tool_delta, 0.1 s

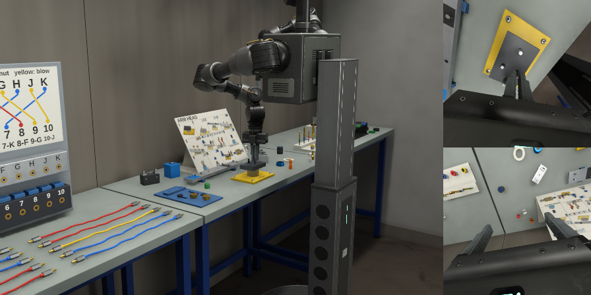R 232 251 2530, 0 100 0, -61 0 -79, 110. L 148 512 2060, 0 100 0, 92 0 -39, 6. Base. Camera 613, 0 22 98, 100 1 0

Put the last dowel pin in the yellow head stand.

R500500500 L500500504500500500494 B500500500
